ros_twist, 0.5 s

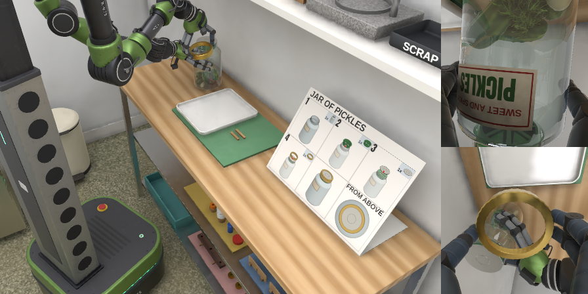R 544 -173 229, 21 -1 -98, -92 34 -20, 84, tips 0 -50 145, 12 50 146, -12 50 146. L 650 -105 123, 68 -61 -40, 67 74 0, 115, tips 0 66 146, 12 -66 147, -12 -66 147. Base. Camera -541 -1151 934, 60 49 -63, 63 -78 -1

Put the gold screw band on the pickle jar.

right_twist: {linear: {x: 0.164, y: 0.079, z: -0.003}, angular: {x: -0.07, y: 0.29, z: 0.42}}
right_gripper: {position: 0.069}
right_thumb: {thumb_x: 0.000, thumb_y: 0.000, thumb_z: 0.000}
right_index: {index_x: 0.000, index_y: 0.000, index_z: 0.000}
right_middle: {middle_x: 0.000, middle_y: 0.000, middle_z: 0.000}
left_twist: {linear: {x: 0.001, y: 0.001, z: 0.000}, angular: {x: 0.00, y: 0.00, z: 0.00}}
left_gripper: {position: 0.100}
left_thumb: {thumb_x: 0.000, thumb_y: 0.000, thumb_z: 0.000}
left_index: {index_x: 0.000, index_y: 0.000, index_z: 0.000}
left_middle: {middle_x: 0.000, middle_y: 0.000, middle_z: 0.000}
cmd_vel: {linear: {x: 0.000, y: 0.000}, angular: {z: 0.000}}
